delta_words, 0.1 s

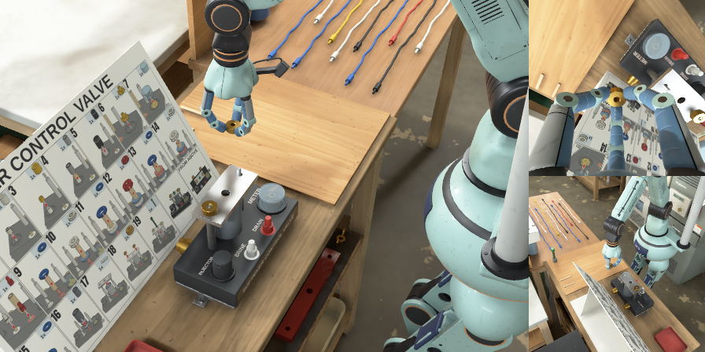R -52 879 1016, 0 100 0, -33 0 -94, 21, tips 0 -19 146, 16 9 146, -16 9 146. Base. Camera 1067, 1 71 71, 100 -1 0

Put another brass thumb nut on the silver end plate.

R right 7 up 7 near 49 ccw 7 close 15t500511495i485491492m516491492
